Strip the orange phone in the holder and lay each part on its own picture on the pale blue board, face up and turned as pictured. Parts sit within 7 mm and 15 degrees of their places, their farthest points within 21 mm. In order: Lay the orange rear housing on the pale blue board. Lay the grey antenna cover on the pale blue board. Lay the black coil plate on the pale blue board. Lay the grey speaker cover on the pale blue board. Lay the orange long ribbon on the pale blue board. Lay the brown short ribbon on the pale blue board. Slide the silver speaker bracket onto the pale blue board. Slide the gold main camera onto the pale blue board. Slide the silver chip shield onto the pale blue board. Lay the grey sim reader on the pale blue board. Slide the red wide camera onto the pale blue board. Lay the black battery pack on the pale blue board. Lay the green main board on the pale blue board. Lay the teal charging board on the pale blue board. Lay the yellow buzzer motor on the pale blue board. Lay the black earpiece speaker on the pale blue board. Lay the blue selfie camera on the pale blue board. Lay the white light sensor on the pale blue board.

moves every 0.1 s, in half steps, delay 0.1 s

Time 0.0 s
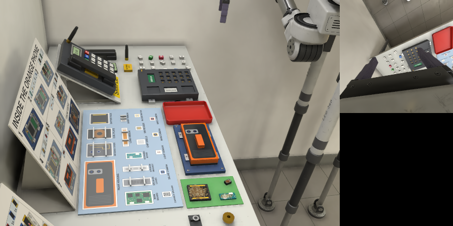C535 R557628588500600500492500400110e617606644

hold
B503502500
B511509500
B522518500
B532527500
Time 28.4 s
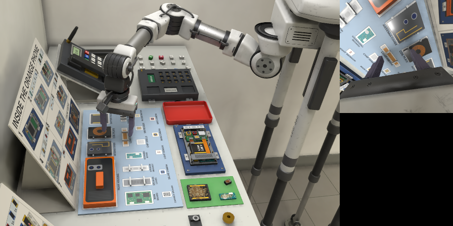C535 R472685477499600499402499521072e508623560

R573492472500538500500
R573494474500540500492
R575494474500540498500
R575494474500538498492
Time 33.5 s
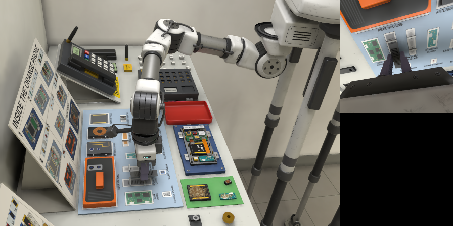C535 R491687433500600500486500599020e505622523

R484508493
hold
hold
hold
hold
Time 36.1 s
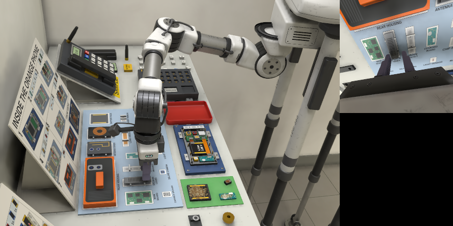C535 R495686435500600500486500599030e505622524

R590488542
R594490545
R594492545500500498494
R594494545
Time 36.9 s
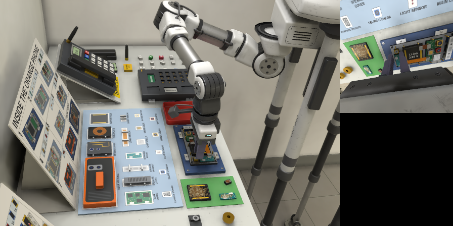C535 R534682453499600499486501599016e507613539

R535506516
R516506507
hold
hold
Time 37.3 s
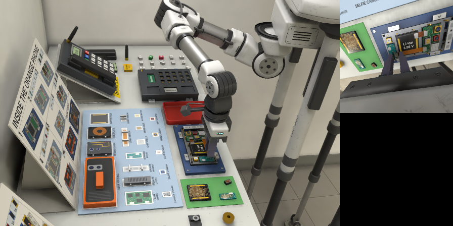C535 R540683456500600499486501599016e508612540

R500500500
hold
R502504500502498500500
R502510500
R500510500
R500508500
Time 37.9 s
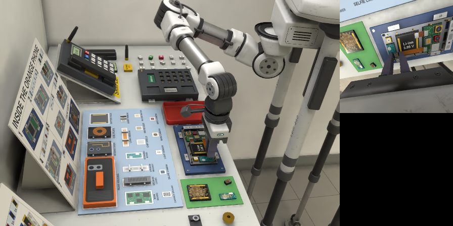C535 R540685456500600500485500599016e507613539

hold
hold
R500500500502500500493
hold
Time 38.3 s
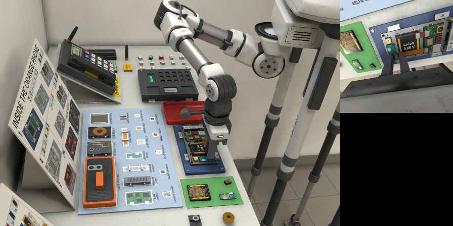C535 R540685456500600500485500599016e507613539

R500500500500500500500
hold
R500500500500500500497
hold
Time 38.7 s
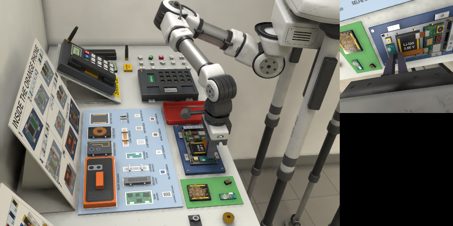C535 R540685456500600500485500599008e507613539

R500498500
R500490500
R500482500500500500497
R500474500e502496502
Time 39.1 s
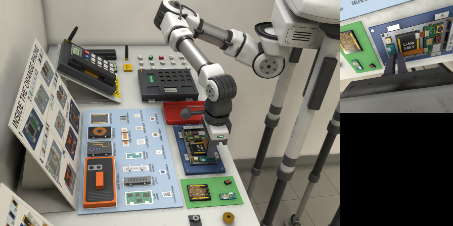C535 R540684456500600501485499599007e508612539

R498472500e496512506
R490480502e492526510
R476490505e491528516
R451496512e495522528
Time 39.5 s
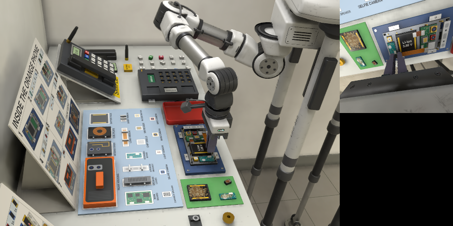C535 R540679456500600501485499599007e507614540

R429500517
R415504520
R409508520
R405508521
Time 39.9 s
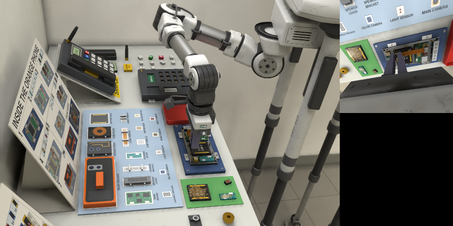C535 R526679460500600501485499599007e507618547

R403510521
R403512521
R405512521
R405512521
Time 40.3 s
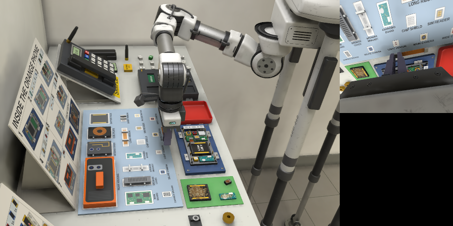C535 R506681464501600501485499599007e507622554

R407514519
R411516520e498522508
R421518518
R441516513
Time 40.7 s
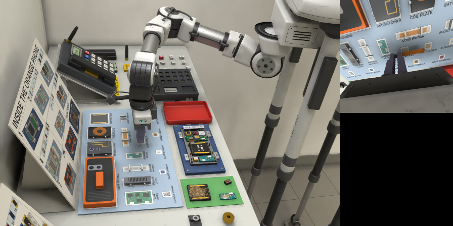C535 R486684469500600501485499599007e507625556

R464512506
R484506503
hold
hold
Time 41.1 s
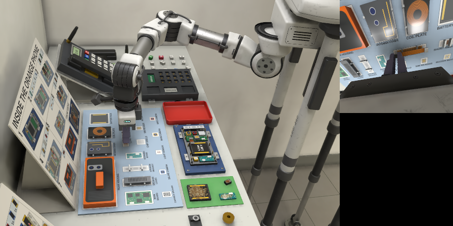C535 R477687471500600501485499599007e506628555

R500500500
R500502500
R500508500498502500500
R500516500496502500509
hold
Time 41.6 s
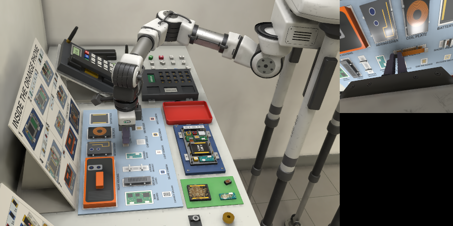C535 R477688471500600501485499599007e506628556

hold
hold
hold
hold
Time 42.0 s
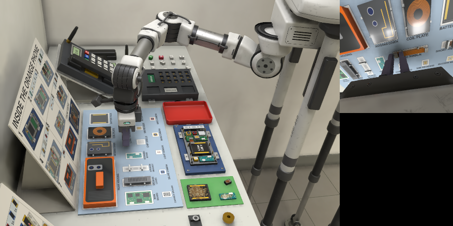C535 R477689471500600499486501599016e506629556

hold
R500492500
R502482500
R510480500
R524484499
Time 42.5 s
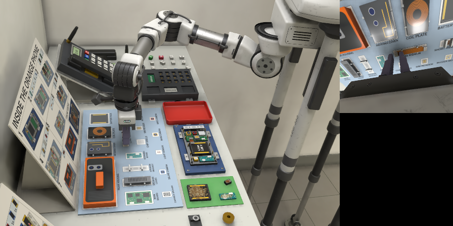C535 R478687471500600499486501599016e506628556

R546486500
R566486501500500500518
R580488502
R588490502
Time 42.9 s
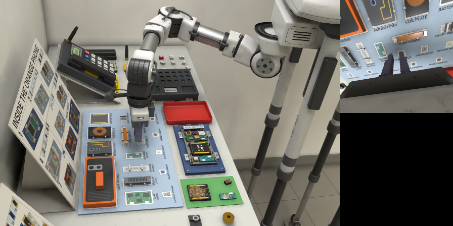C535 R488684471500600499486501599017e508625559

R592492503
R592492503e506490508
R592494503e502496500
R592498503
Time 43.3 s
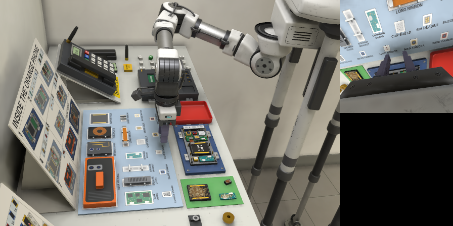C535 R510682471500600499486501599034e509622562

R586500502
R576502502
R556506501
R534508500
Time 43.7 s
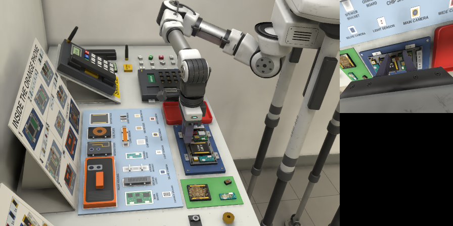C535 R525682471500600499486501599034e509620561

R516506501
hold
hold
hold
hold
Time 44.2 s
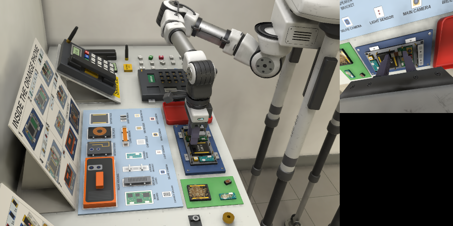C535 R528683472500600499486501599034e509620560

R498504500502500500500
R498510498
R498512498
R500508500
R500504500
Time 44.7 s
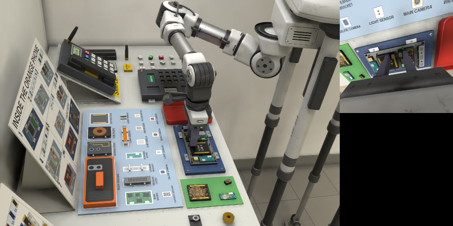C535 R528685471500600500486500599034e509621559

hold
hold
R500500500500500500492
hold
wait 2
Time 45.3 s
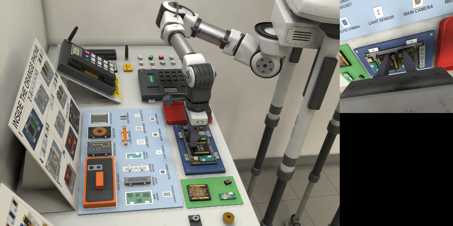C535 R528685471500600500486500599030e509621559

R500500500500500500492
hold
R500498500
R500490500500500500492
R500482500
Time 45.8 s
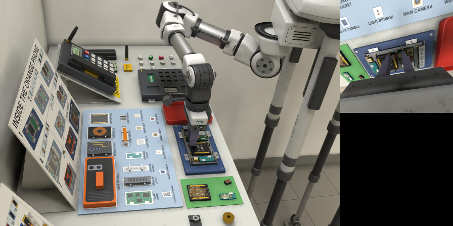C535 R528685471500600500486500599028e509621559

R500474500
R500474500
R492480506
R479488513
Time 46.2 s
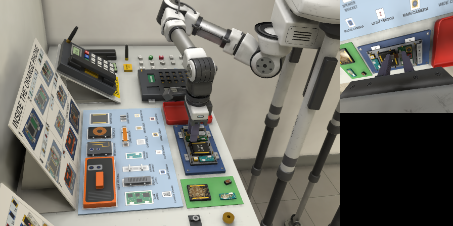C535 R527680472500600500486500599028e510618560

R457496526
R438500537
R424504544
R418506548e516522549
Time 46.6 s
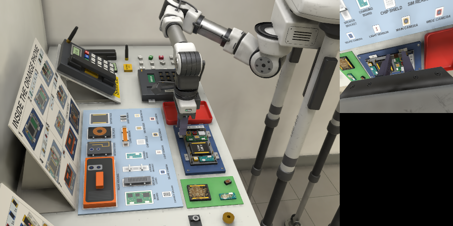C535 R515679479500600500486500599028e512620569

R415508550
R415510550
R415510550
R416512548
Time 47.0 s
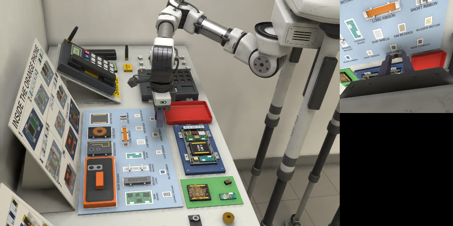C535 R500681488500600500486500599028e515624576

R416514548
R415516550
R422516546
R430516541
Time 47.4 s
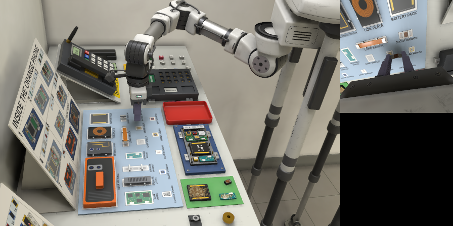C535 R482684499501600500486500599028e517627581

R448514529
R469512518
R486506507
hold
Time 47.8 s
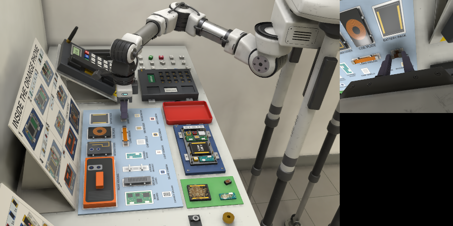C535 R472687504500600500486500599028e517629582

R500500500
hold
R500502500
R502510502
R502516502500498500510
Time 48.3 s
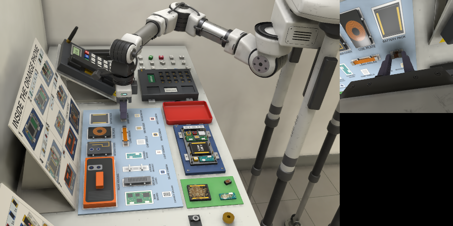C535 R472688505500600500486500599028e517629582

R502512502500498500509
hold
hold
hold
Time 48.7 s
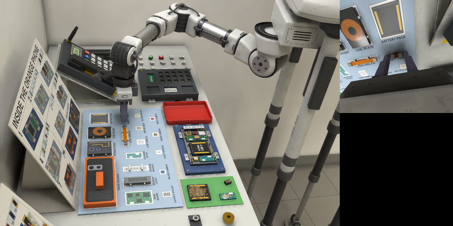C535 R473690505500600500485500599037e518630583

R500490500
R502482500
R512480497
R526486493e506498508
R553486487e507498510
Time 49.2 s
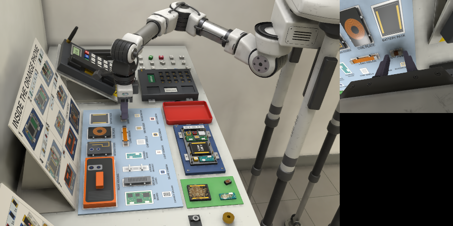C535 R474687505500600500485500599037e518629583

R577486480500500500492
R593488475
R602490471
R606492471500500500492
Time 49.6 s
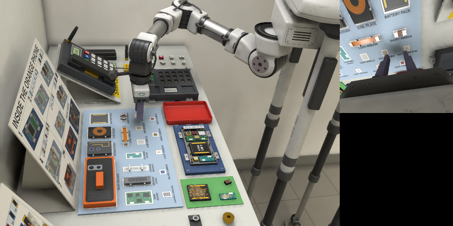C535 R488684501499600500485500599033e520627585

R606492471500500500492
R606494471500500498495
R604498471
R597500473e487490477
